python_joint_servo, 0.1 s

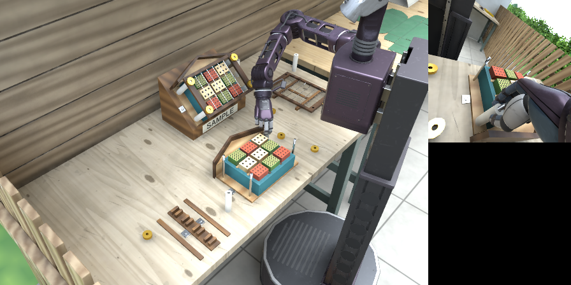R joints 89 25 -109 119 106 -41 -40, 297 57 89, -5 0 -100, -51 86 3, 13, tips 12 24 104, 20 49 106, 5 51 105, -9 36 47, -18 33 44. Torso joints 669. Base. Camera -114 1147 1076, 37 -64 -67, -87 -50 0
arm.servo_j([1.545, 0.442, -1.906, 2.072, 1.850, -0.723, -0.697])
arm.gripper.move(0.013)
arm.move_thumb(0.012, 0.024, 0.104)
arm.move_index(0.020, 0.049, 0.106)
arm.move_middle(0.005, 0.051, 0.105)
arm.move_ring(-0.009, 0.036, 0.047)
arm.move_little(-0.018, 0.033, 0.044)
torso.move(0.669)
base.move(0.000, 0.000, 0.000)

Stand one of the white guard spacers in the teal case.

arm.servo_j([1.547, 0.442, -1.904, 2.073, 1.853, -0.725, -0.696])
arm.gripper.move(0.017)
arm.move_thumb(0.012, 0.021, 0.104)
arm.move_index(0.020, 0.053, 0.106)
arm.move_middle(0.005, 0.054, 0.105)
arm.move_little(-0.018, 0.034, 0.045)
